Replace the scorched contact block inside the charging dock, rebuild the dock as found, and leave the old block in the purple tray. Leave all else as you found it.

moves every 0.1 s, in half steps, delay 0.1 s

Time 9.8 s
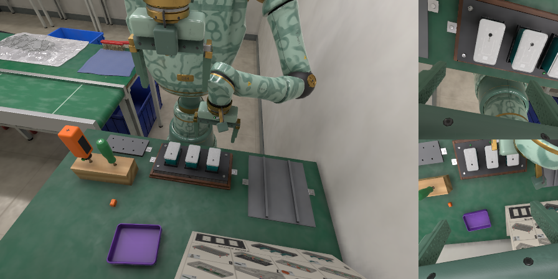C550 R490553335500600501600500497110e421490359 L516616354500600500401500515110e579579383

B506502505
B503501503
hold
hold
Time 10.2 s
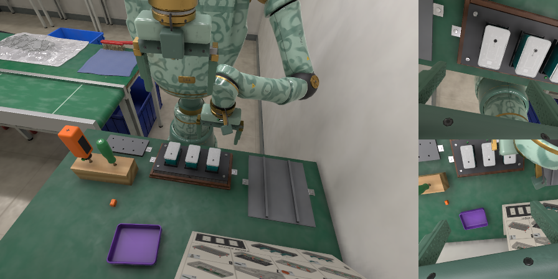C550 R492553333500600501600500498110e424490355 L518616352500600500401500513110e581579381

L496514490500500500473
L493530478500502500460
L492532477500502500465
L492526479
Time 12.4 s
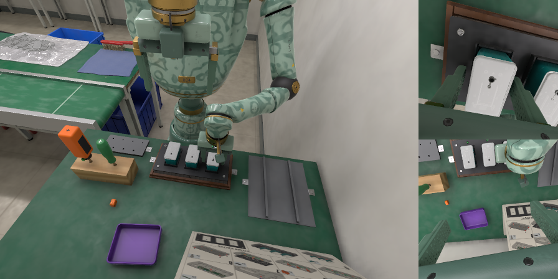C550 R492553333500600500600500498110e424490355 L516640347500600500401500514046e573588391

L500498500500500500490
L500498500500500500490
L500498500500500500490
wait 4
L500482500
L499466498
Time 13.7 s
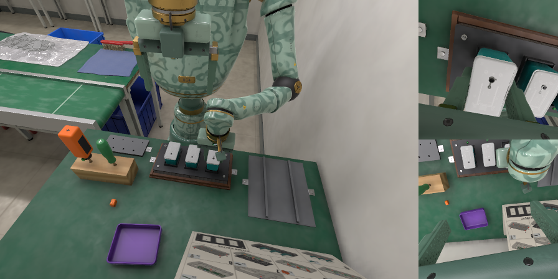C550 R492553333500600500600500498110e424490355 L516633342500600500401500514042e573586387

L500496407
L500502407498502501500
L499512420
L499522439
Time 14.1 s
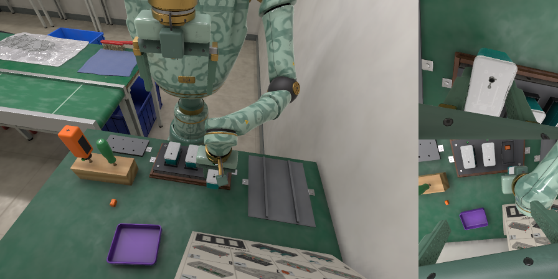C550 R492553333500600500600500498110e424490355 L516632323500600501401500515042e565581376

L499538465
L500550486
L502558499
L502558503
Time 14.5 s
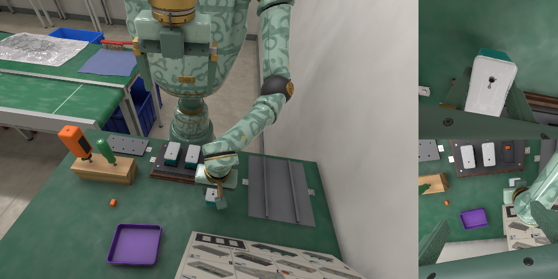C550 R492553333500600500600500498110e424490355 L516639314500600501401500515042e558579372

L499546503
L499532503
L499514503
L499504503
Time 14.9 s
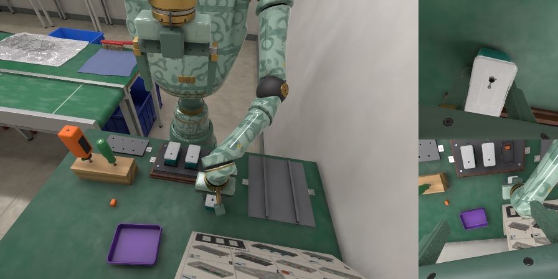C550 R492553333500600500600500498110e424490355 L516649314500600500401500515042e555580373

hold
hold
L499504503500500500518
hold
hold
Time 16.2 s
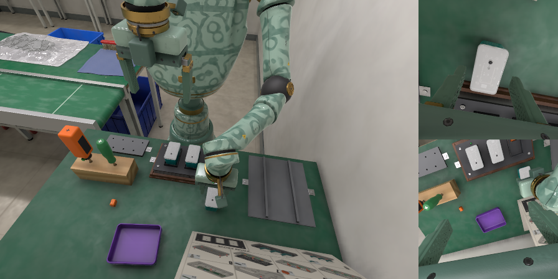C550 R480559334500600500597500474105e412492356 L516635314500600499401500515060e560579373

R440526507500536500500 L485464529
R440528507500534500500 L475478549
R439526508501534502500 L463488569
R439526508501536502495 L456494580
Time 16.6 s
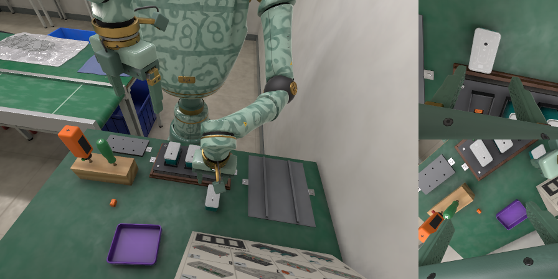C550 R467565336501600500586499449099e399496359 L513627320500600499401500515060e562579374

R440526507500536500500 L455498586
R440528507500536500497 L455500586
R439528508500536500500 L456500583
R440526507500534500497 L463500569
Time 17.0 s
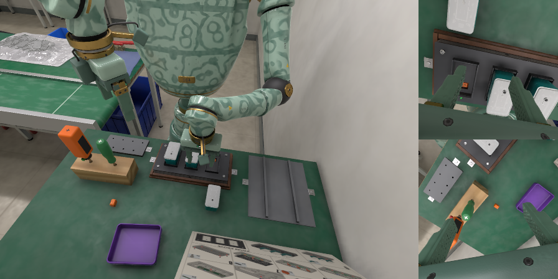C550 R454571337501600500569500427091e388500363 L503626338500600499401500515060e562584379

R440526507501534502500 L475500549e490514518
R440526507501536502497 L484500531
R440526507498536501500
R438528507498536501497
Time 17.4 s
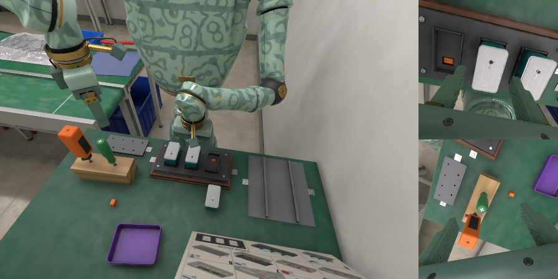C550 R441577338501600500547500412085e378504370 L498626349500600499401500515060e560587383

R439528508500536500500
R440528507501534502500
R440526507501534502500
R440526507500536500495
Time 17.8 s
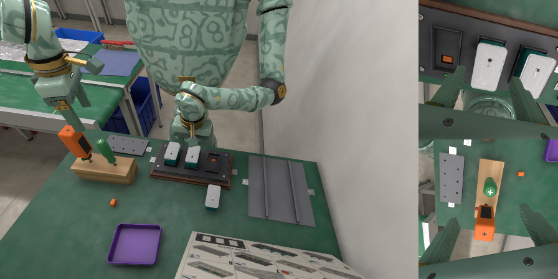C550 R427583340500600500522500402082e369509378 L497626349500600500401500515060e559587383

R438528507500536500500
R443526508498532501500
R454520506498528501500
R472512504501518502500
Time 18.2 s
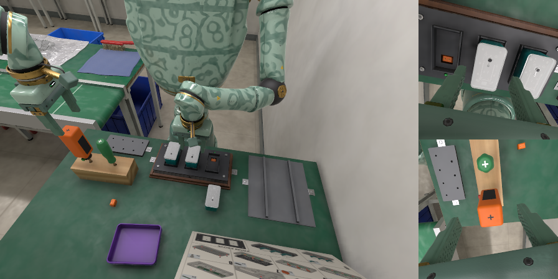C550 R414589341501600500496500400077e362514386 L497626349500600500401500515060e559587382

R487504501501508502500
R497500499500502500497
R500500500500500500497
R501498502500500500497
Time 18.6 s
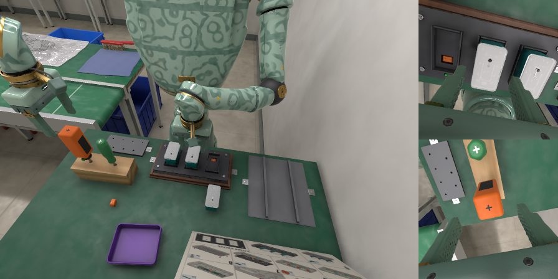C550 R410591341500600500487500401077e360515389 L497626349500600500401500515060e559587382

hold
hold
hold
R500500500
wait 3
R503516501 L501516502
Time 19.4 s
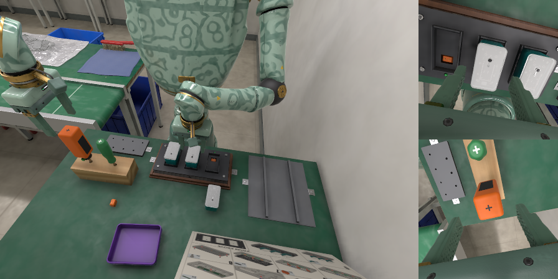C550 R410591341500600500487500401074e360515389 L497626349500600500401500515060e559587382

R503538501 L501534502
R500560500498498501500 L500548500500498500500
R500574500e510522482 L499550498
R500574500 L500544500
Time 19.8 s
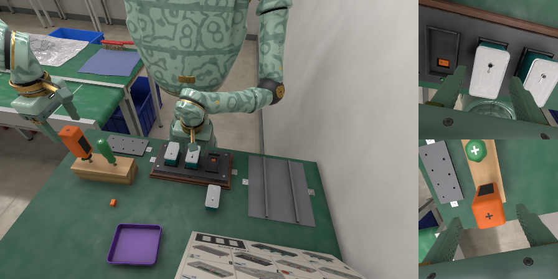C550 R411599341500600500487500401074e361518387 L497633349500600500401500515060e559588385

R501564502 L501532502498500501500
R501548502 L501516502
R500532500
R499516503
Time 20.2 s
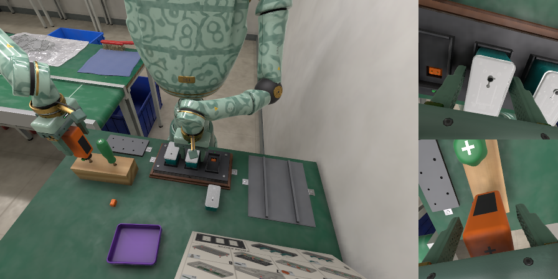C550 R411613341500600500487500401074e363523383 L497640349500600500401500514060e558590387

hold
R500500500
hold
R500500500500500500460 L500500500500500500460
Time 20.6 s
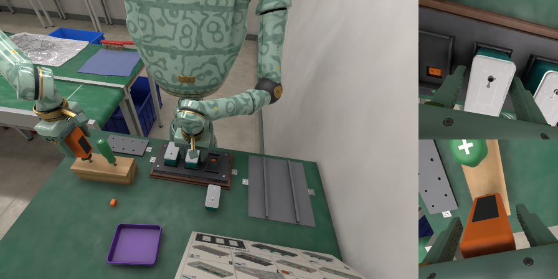C550 R411615341500600499487499401074e364524383 L497640349500600500401500514060e559590387

R500498500500500500460 L500500500500500500460
R501498502500500500460 L500500500500500500460
R501500502500500500460 L500500500500500500490
R499500503502500499490 L500500500500500500490
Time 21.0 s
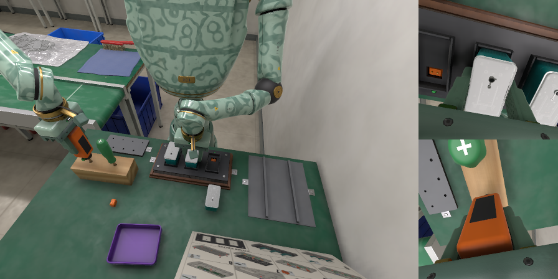C550 R411615341500600499487499401042e364524383 L497640349500600500401500514042e559590387

R499500503502500499490 L500500500500500500490
R499500503502500499490
hold
hold
hold
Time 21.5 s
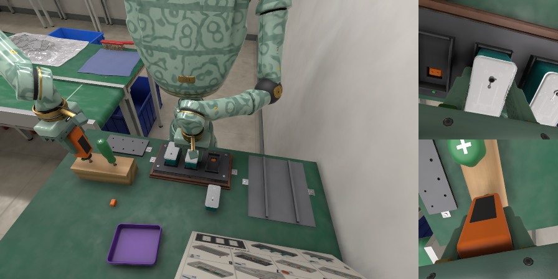C550 R411615341500600499487499401042e363524383 L497640349500600500401500514042e558590387

hold
R502476503 L501482502
R501450502 L502464499
R502424499 L499460484
R503408501 L499466465
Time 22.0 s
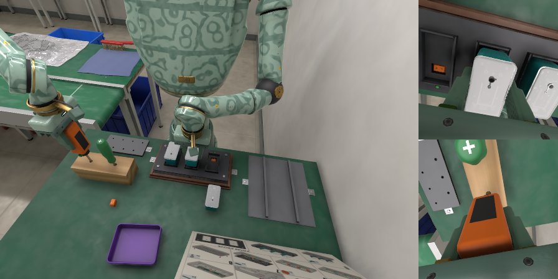C550 R410608341501600500487500401042e362522384 L497636348500600499401500514042e559589386

R505418504 L501478438
R509440511500502500500 L501488416
R512466519500516500500 L500496407
R516482525500528500500 L500502407498502501500
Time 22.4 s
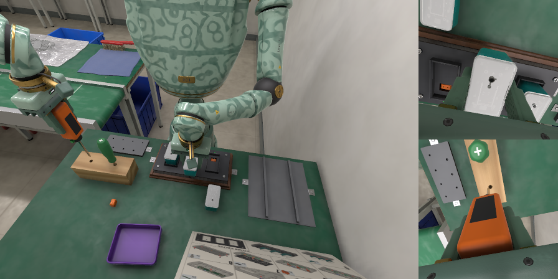C550 R412593343500600500485500401042e360516388 L497631334500600500401500514042e555585379

R520492532500534500500 L501512419
R526498538500536500500 L501522438
R535502540499536498500e504498495 L502536466
R540502536499536498500e507500488 L501550487e493500500
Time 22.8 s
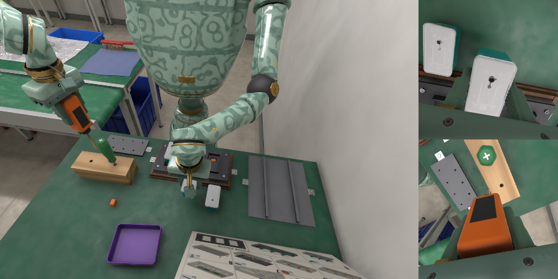C550 R417593350500600500460500408042e359517390 L497635318500600501401500515042e548578371

R538500530500536500500 L502558499e484506508
R539502525500536500500 L500556500
R539502520500536500500 L499544503
R542502518499536498500 L501532502
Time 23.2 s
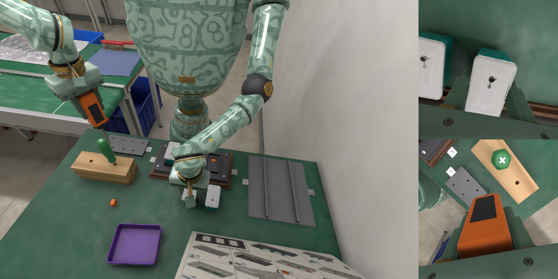C550 R425594356500600499437499422042e362517386 L497647317500600500401500514042e543578371

R543502515501534497500 L501516502
R536502512502528499500
R520500506500516500500
R508498502
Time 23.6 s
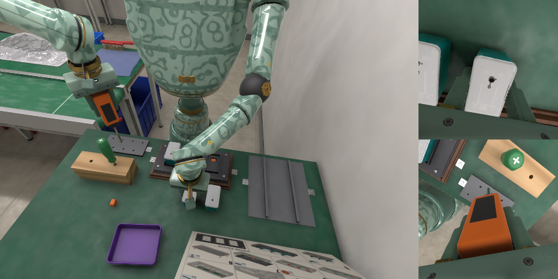C550 R433595359500600500421500439042e366520379 L497649317500600500401500515042e542578372

hold
hold
L501504502500500500518
hold
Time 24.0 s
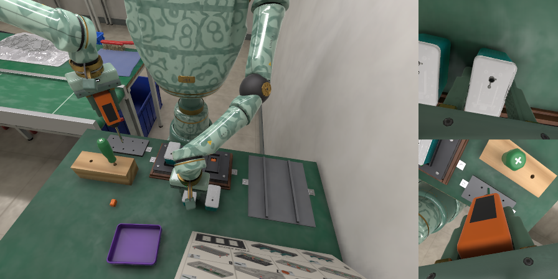C550 R433595359500600500420500439042e367520379 L497649317500600500401500515042e542579372

hold
hold
L501496502
L500480500
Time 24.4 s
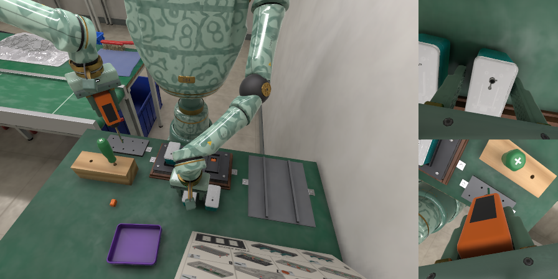C550 R433595359500600500420500439042e367520379 L497650317500600500401500515060e542579372

L500460500
L500438500
L500424500
L500424500
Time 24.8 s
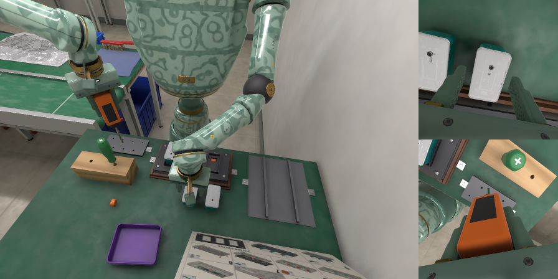C550 R433595359500600500420500439042e367520379 L497640317500600499401500515060e545579372

L498438504
L491456520
L481470538
L469484560
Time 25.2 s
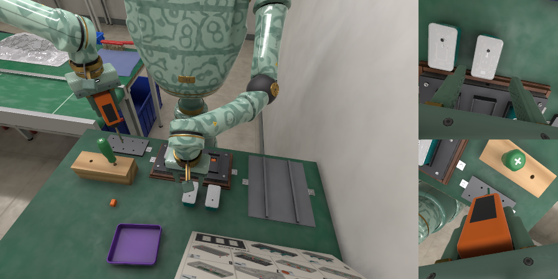C550 R433595359500600500420500439042e367520379 L496628320500600499401500515060e547578371

L459492576e497520521
L455496586
L455498586
L457498582
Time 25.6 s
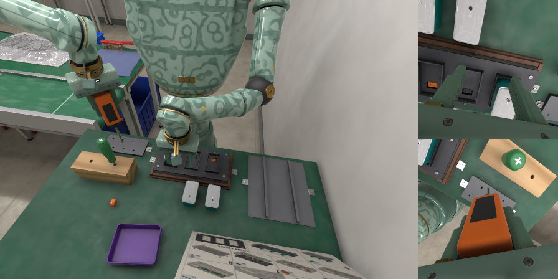C550 R433595359500600500420500439042e367520379 L487626336500600499401500515060e547583376

L460500575
L468500558
L478498540
L490498521
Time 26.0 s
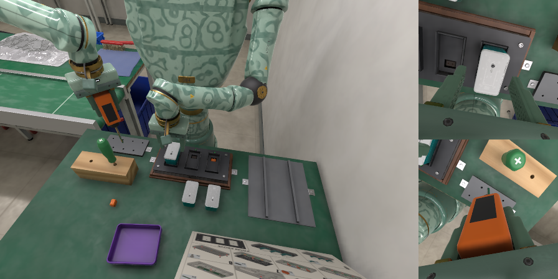C550 R433595359500600500420500439042e367520379 L480626350500600499401500515060e544586381

hold
L501500502
hold
hold
L501516497500498500500
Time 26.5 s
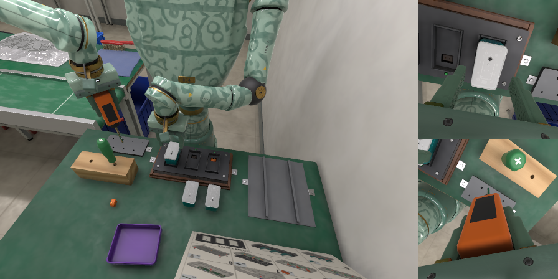C550 R433595359500600500420500439042e367520379 L479626352500600499401500515060e543587382

L501534497
L499548498
L500552500
L501544502
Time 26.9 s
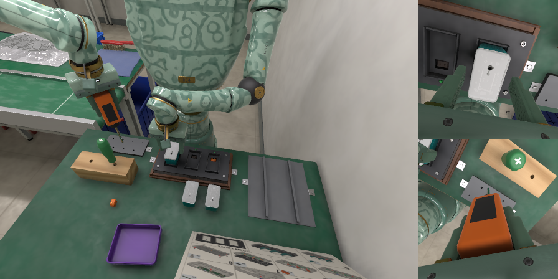C550 R433595359500600500420500439042e367520379 L479634351501600500401501514060e543588383

L501532502
L500516500
hold
L500500500
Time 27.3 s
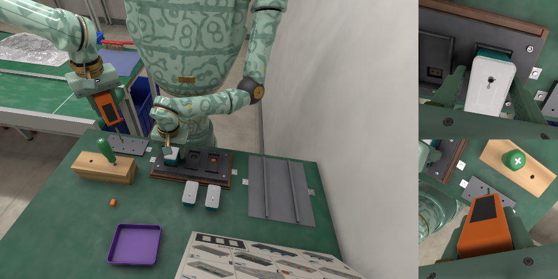C550 R433595359500600500420500439042e367520379 L479640351500600500401500514060e543588384

L501500502500500500460
L501500502500500500460
L500498500500500500460
L500498500500500500490
L500498500500500500490
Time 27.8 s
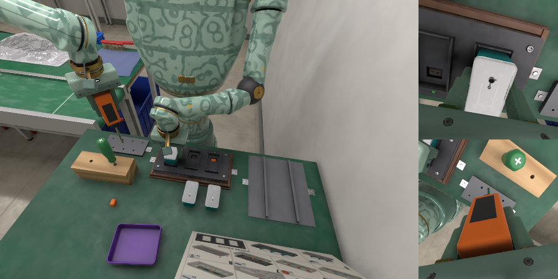C550 R433595359500600500420500439042e367520379 L479641351500600500401500514042e543589385

L501498502498500501490
hold
L501500502500500500500
L500500500
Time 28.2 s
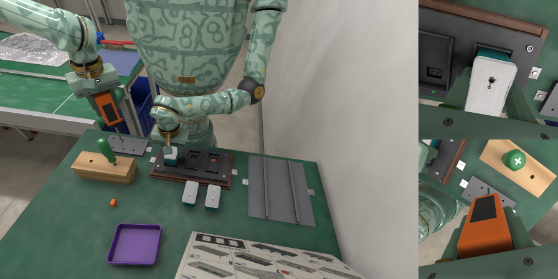C550 R433595359500600500420500439042e366520379 L479640351500600499401500514042e543589385

hold
hold
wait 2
L501480502
L501464497
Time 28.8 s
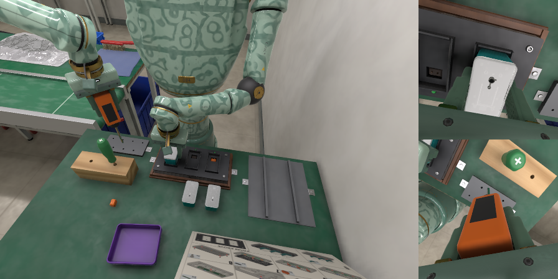C550 R433595359500600500420500439042e367520379 L479641351500600500401500514042e543589385

L502462485
L500466467
L500476441
L501488419
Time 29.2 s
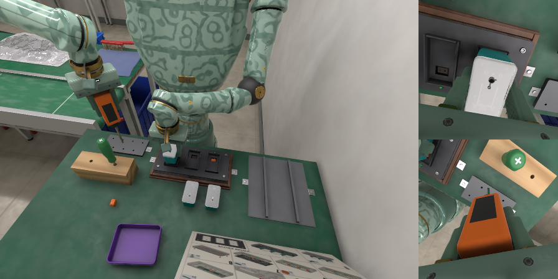C550 R433594359500600500420500439042e367520379 L479633348500600499401500514042e542587382

L500498407
L500502407498502501500
L502510421
L501522438
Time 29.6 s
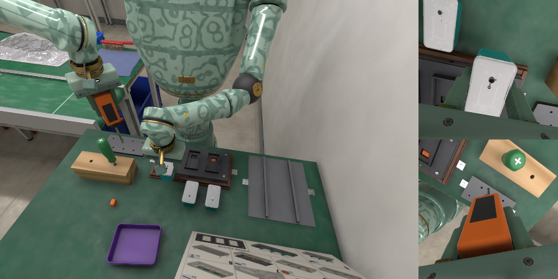C550 R433595359500600500420500439042e367520379 L479632329501600501401500514042e536578373

L501538464
L501550487
L502558499
L501556502
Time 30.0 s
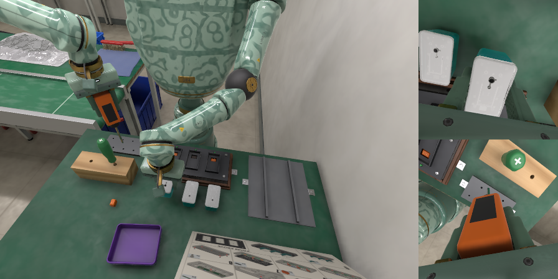C550 R433595359500600500420500439042e367520379 L479639320500600500401500514042e530574370

L501546502
L499530503
L501516502
hold
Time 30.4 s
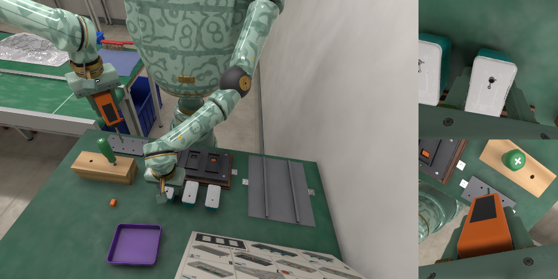C550 R433595359500600500420500439042e367520379 L479649320500600500401500514042e526573371

hold
hold
L500502500500500500518
hold
hold
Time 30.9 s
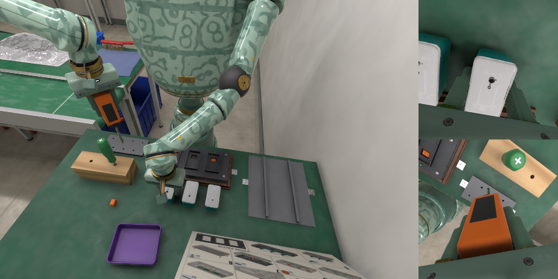C550 R433595359500600500420500439042e367520379 L479650320500600500401500514042e525573371

hold
R512498500500508500500 L501488502
R531500497500520500500 L501466502
R546500494500530500500 L501446502
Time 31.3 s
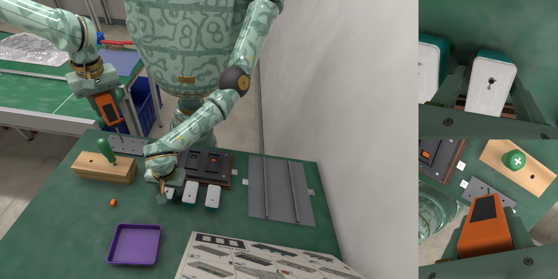C550 R434595359500600500419500441042e367520378 L479649320500600500401500515060e526573371

R555500493500534500500 L505434504
R560502493499536498500 L505440511500500504497
R558502494499538498500 L503456519502500511500
R558502494500538500500 L502468522505500518493
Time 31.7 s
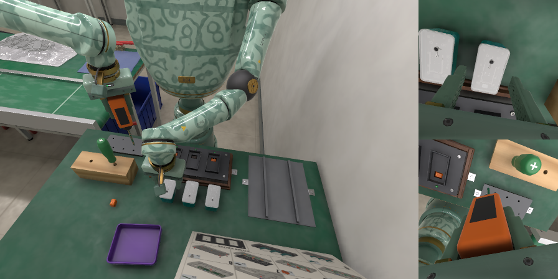C550 R445595357500600500407500463042e376523368 L479637321498600499401498515057e533576371

R560500493500538500500 L501474523505500530500e555522515
R560502493499538498500 L500476526506498536492e561526521
R558502494499536498500 L501474531508500538500
R553500494500534500500 L502472532508500538493
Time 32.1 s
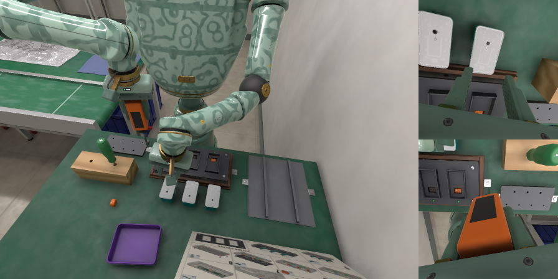C550 R458596355500600500400500491042e387528360 L479631326479598502403479514042e544581374

R546500494500530500500 L502472532506500539500
R533500496499522498500 L503472534506500539493
L504470536508498538500
R503498501 L502468537508498538493
